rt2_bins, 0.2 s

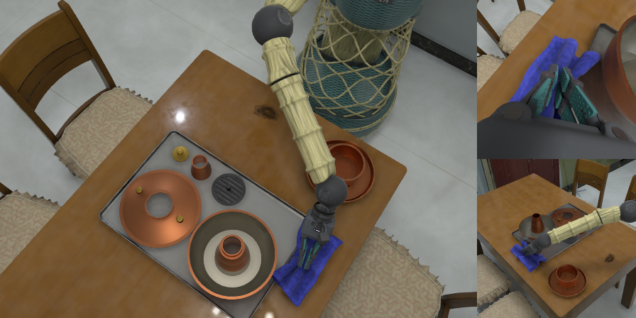R 1113 -115 840, 67 -10 -73, -15 -99 0, 8. Camera 1433 -250 2181, -40 -8 -91, -21 98 0

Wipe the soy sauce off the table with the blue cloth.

0 126 127 139 128 128 128 246
